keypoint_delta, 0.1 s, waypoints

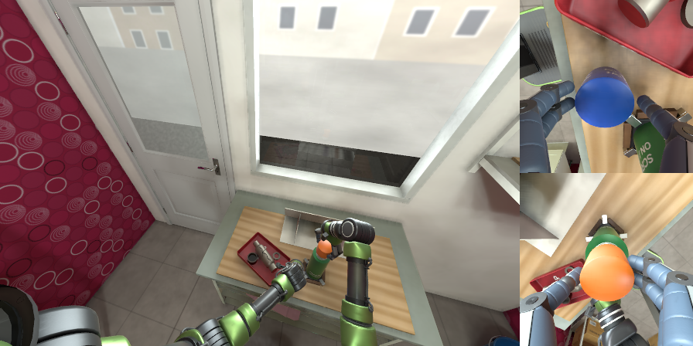R 273 750 379, 1 100 0, 49 0 -87, 52, tips 0 -35 146, 12 34 146, -12 34 147. L 151 964 323, 0 100 0, 40 0 92, 79, tips 0 48 146, 12 -48 147, -12 -47 147. Base. Camera 1021, 0 66 75, 100 0 0

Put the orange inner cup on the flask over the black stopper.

R500505500507500488493501513t500514497i500489498m500489498 L501511500499500505499500496t500499500i500500500m500500500 B500500500
